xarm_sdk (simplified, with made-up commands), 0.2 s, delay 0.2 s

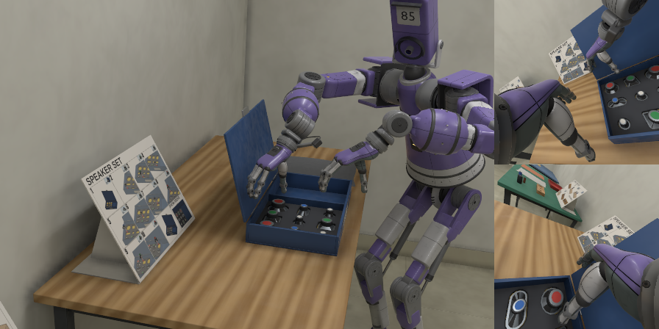R 686 62 148, 8 1 -100, 98 16 9, 96, tips 15 -12 123, 21 104 125, 4 106 126, -12 99 123. L 579 260 217, 8 -4 -100, -90 42 -9, 96, tips 15 13 123, 21 -106 124, 4 -106 125, -13 -107 122. Base. Camera 1563 1386 771, -49 -81 -32, -86 50 4
right.set_servo_cartesian([686.2, 62.1, 148.1, 175.1, 0.0, 99.1])
right.set_gripper_position(850)
right.move_thumb(15.3, -11.7, 123.2)
right.move_index(20.9, 104.1, 124.7)
right.move_middle(4.3, 105.8, 125.7)
right.move_ring(-12.3, 98.6, 123.3)
left.set_servo_cartesian([579.0, 260.0, 216.9, -174.9, 0.0, -114.8])
left.set_gripper_position(850)
left.move_thumb(15.5, 12.6, 122.5)
left.move_index(21.0, -105.7, 124.1)
left.move_middle(4.2, -106.3, 125.3)
left.move_ring(-12.6, -106.8, 121.7)
base.move(0.0, 0.0, 0.0)

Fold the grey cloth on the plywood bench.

right.set_servo_cartesian([672.8, 55.6, 148.1, 175.1, 0.0, 98.6])
right.move_thumb(15.4, -9.2, 124.0)
right.move_index(20.9, 103.1, 125.1)
right.move_middle(4.3, 103.3, 125.6)
right.move_ring(-12.4, 103.0, 122.1)
left.set_servo_cartesian([570.5, 249.4, 216.9, -174.9, 0.0, -114.8])
left.set_gripper_position(835)
left.move_thumb(15.5, 2.6, 124.5)
left.move_index(21.0, -98.7, 125.1)
left.move_middle(4.2, -103.3, 125.3)
left.move_ring(-12.6, -103.8, 121.7)
base.move(0.0, -0.1, 0.0)
